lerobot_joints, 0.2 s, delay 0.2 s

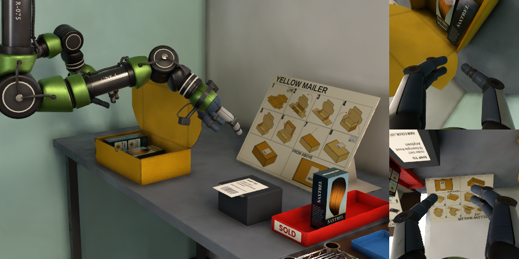R joints 16 -12 116 -34 -59 -83, 517 -373 1001, 68 0 -74, 2 100 1, 63, tips 0 -41 145, 12 39 147, -12 39 147. L joints -5 -14 120 -12 -89 -55, 481 161 980, 57 -41 -71, -21 76 -61, 26, tips 0 22 145, 12 -21 147, -12 -21 147. Torso joints 755. Base. Camera -445 -1479 1398, 59 76 -27, 79 -61 0
{"right_j1.pos": 15.8, "right_j2.pos": -12.4, "right_j3.pos": 116.1, "right_j4.pos": -34.2, "right_j5.pos": -59.5, "right_j6.pos": -82.6, "right_grip.pos": 50, "right_thumb_x.pos": 0.0, "right_thumb_y.pos": -40.5, "right_thumb_z.pos": 145.1, "right_index_x.pos": 11.5, "right_index_y.pos": 39.2, "right_index_z.pos": 146.6, "right_middle_x.pos": -11.5, "right_middle_y.pos": 39.1, "right_middle_z.pos": 146.6, "left_j1.pos": -4.6, "left_j2.pos": -13.7, "left_j3.pos": 119.7, "left_j4.pos": -11.7, "left_j5.pos": -88.9, "left_j6.pos": -54.6, "left_grip.pos": 20, "left_thumb_x.pos": 0.0, "left_thumb_y.pos": 21.8, "left_thumb_z.pos": 145.2, "left_index_x.pos": 11.5, "left_index_y.pos": -21.0, "left_index_z.pos": 146.6, "left_middle_x.pos": -11.5, "left_middle_y.pos": -20.9, "left_middle_z.pos": 146.9, "t1.pos": 755.3, "forward.pos": 0.0, "left.pos": 0.0, "turn_left.pos": 0.0}

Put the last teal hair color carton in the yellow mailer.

{"right_j1.pos": 34.7, "right_j2.pos": -2.0, "right_j3.pos": 102.4, "right_j4.pos": -20.3, "right_j5.pos": -48.0, "right_j6.pos": -101.0, "right_grip.pos": 50, "right_thumb_x.pos": 0.0, "right_thumb_y.pos": -40.8, "right_thumb_z.pos": 145.2, "right_index_x.pos": 11.5, "right_index_y.pos": 38.8, "right_index_z.pos": 146.6, "right_middle_x.pos": -11.5, "right_middle_y.pos": 39.3, "right_middle_z.pos": 146.6, "left_j1.pos": -4.7, "left_j2.pos": -13.7, "left_j3.pos": 119.8, "left_j4.pos": -11.7, "left_j5.pos": -88.9, "left_j6.pos": -54.5, "left_grip.pos": 20, "left_thumb_x.pos": 0.0, "left_thumb_y.pos": 21.2, "left_thumb_z.pos": 144.6, "left_index_x.pos": 11.5, "left_index_y.pos": -21.1, "left_index_z.pos": 146.8, "left_middle_x.pos": -11.5, "left_middle_y.pos": -20.8, "left_middle_z.pos": 147.0, "t1.pos": 755.3, "forward.pos": 0.0, "left.pos": 0.0, "turn_left.pos": 0.0}
